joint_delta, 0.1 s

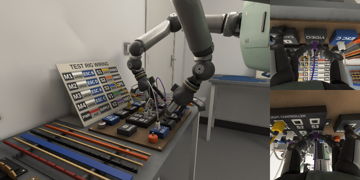R joints 100 20 -129 79 -63 46 -106, 482 -141 59, -49 19 -85, -31 -95 -3, 9, tips 0 -12 144, 23 83 142, 0 14 144, -23 83 143. L joints 104 1 -127 129 -62 -41 103, 420 7 57, 52 -15 -84, 34 94 4, 9, tips 0 14 144, 23 -89 140, 0 -13 144, -23 -83 143. Torso joints 721. Base. Camera 423 704 317, 18 -96 -21, -98 -19 0

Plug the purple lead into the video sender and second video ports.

R492502500500506497498491t500529483i500495502m500462477r500498501 L493495495488503501492491t500471483i500506504m500536478r500505502 T499 B500500500
